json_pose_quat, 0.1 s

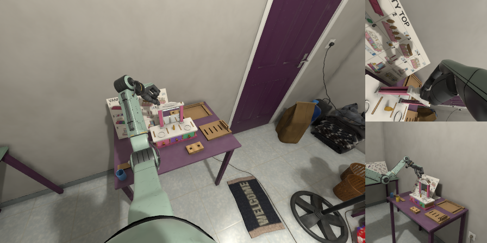R 804 -169 312, -13 -56 -82, 95 -29 5, 0, tips 20 45 149, 23 63 151, 8 52 89, -13 48 80. Base. Head -23 43. Camera 106 -33 805, 67 -29 -69, -40 -92 0
{"arm": {"position": [0.804, -0.169, 0.312], "rotation": [0.200, 0.771, 0.560, -0.228], "gripper": 0.000, "thumb": [0.020, 0.045, 0.149], "index": [0.023, 0.063, 0.151], "middle": [0.008, 0.052, 0.089], "ring": [-0.013, 0.048, 0.080]}, "base": [0.000, 0.000, 0.000], "head": [-0.409, 0.759]}

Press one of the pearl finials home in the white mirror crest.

{"arm": {"position": [0.804, -0.169, 0.303], "thumb": [0.020, 0.050, 0.149], "ring": [-0.014, 0.049, 0.080]}, "head": [-0.409, 0.761]}
